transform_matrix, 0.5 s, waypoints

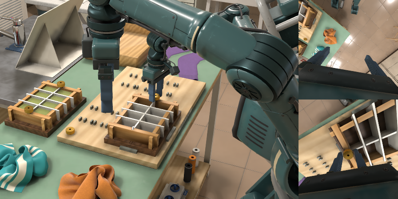R 324 -437 102, 0 0 -100, 60 80 1, 36. L 469 117 447, 0 0 -100, 0 100 0, 110. Base. Camera 438 844 867, -6 -85 -52, -100 5 3
right matrix: -0.796 0.605 0.004 0.324 0.605 0.796 0.004 -0.437 0.000 0.006 -1.000 0.102; gripper: 0.036
left matrix: -1.000 0.000 0.000 0.469 0.000 1.000 0.000 0.117 0.000 0.000 -1.000 0.447; gripper: 0.110
base: 0.000 0.000 0.000

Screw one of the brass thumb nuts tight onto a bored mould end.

right matrix: -0.989 -0.147 0.004 0.324 -0.147 0.989 -0.003 -0.437 -0.003 -0.003 -1.000 0.102
